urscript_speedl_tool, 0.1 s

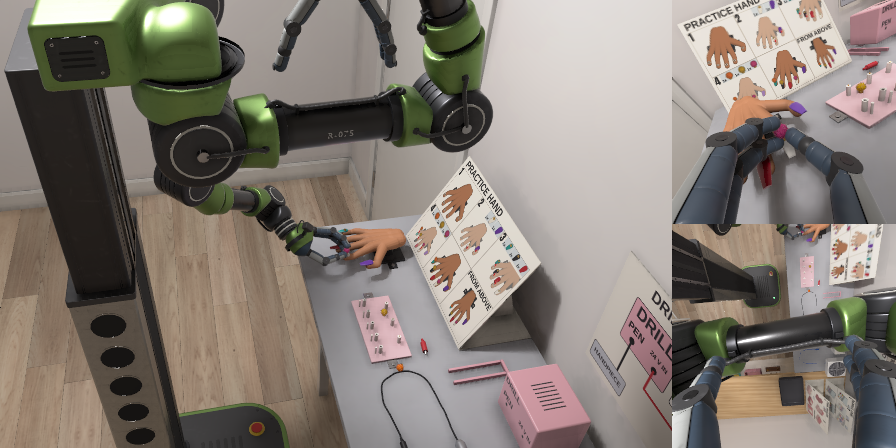R 12 393 806, 0 100 0, 98 0 22, 126, tips 0 -75 146, 12 74 147, -12 74 147. L 55 1166 1262, 96 28 -6, -18 42 -89, 2, tips 0 10 145, 12 -12 147, -12 -6 146. Base. Camera 2021, 2 65 76, 100 -3 0

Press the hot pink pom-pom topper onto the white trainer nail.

speedl(in_tool([0.001, -0.004, -0.001, 0.00, 0.00, 0.00]), a=5) # right
rq_move(0) # right
set_thumb([0.000, 0.000, 0.000]) # right
set_index([0.000, 0.000, 0.000]) # right
set_middle([0.000, 0.000, 0.000]) # right
speedl(in_tool([0.000, 0.000, 0.000, 0.00, 0.00, 0.00]), a=5) # left
rq_move(245) # left
set_thumb([0.000, 0.015, 0.003]) # left
set_index([0.000, -0.012, 0.003]) # left
set_middle([0.000, -0.012, 0.000]) # left
set_base([0.000, 0.000, 0.00])
